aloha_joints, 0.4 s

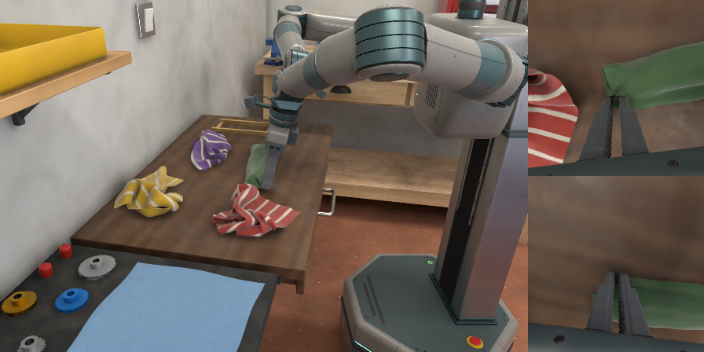R joints 96 18 -102 114 -100 83 -75, 546 -19 830, 21 -4 -98, 13 99 -2, 8. L joints 112 41 -124 119 84 -60 68, 579 206 830, 20 -5 -98, -15 -99 2, 11. Torso joints 594. Base. Camera 594 1177 1333, -1 -89 -45, -100 1 1
[1.959, 0.710, -2.170, 2.069, 1.473, -1.040, 1.192, 0.09, 1.683, 0.313, -1.773, 1.989, -1.748, 1.440, -1.315, 0.06, 0.594, 0.000, 0.000, 0.000]

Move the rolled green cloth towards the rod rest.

[1.960, 0.725, -2.173, 2.074, 1.471, -1.040, 1.183, 0.17, 1.683, 0.318, -1.775, 2.008, -1.751, 1.444, -1.303, 0.17, 0.594, 0.000, 0.000, 0.000]
